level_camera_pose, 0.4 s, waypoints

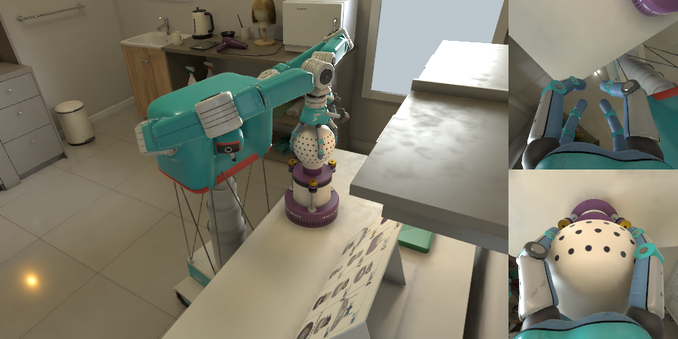R 143 528 927, -1 100 1, -99 -1 -15, 113, tips 0 -63 124, 63 0 124, 0 63 125, -62 0 124. L 206 582 1185, 0 100 -1, -35 -1 -94, 31, tips 0 22 123, 23 0 123, 0 -22 123, -22 0 123. Base. Camera 783, -3 55 84, 100 6 0
R536632482499600501401499485113t500500500i500500500m500500500r500500500 L551645546500600499465499406031t500500500i500500500m500500500r500500500 B500500500

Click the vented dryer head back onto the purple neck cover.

R536632482500600501401500485121t500495499i504500501m500504500r495500501 Lm500500499r499500500
